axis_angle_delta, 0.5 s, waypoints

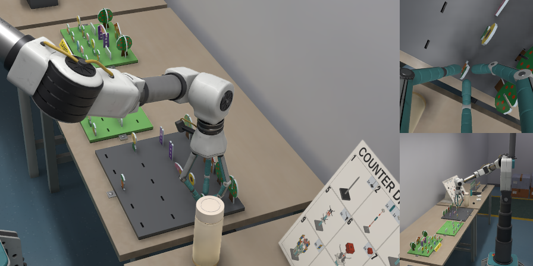R 555 -455 43, 0 0 -100, 99 -10 0, 19, tips 0 -16 199, 14 8 199, -13 8 199. Base. Camera -99 -1442 1124, 43 67 -60, 86 -50 5

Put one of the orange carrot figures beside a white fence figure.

position: 0.0 0.0 -0.2; rotation: -0.58 -0.81 -0.10 0.1; gripper: 0.9; thumb: 0.0 0.5 0.0; index: -0.4 -0.3 0.0; middle: 0.3 -0.2 0.0
base: 0.0 0.0 0.0
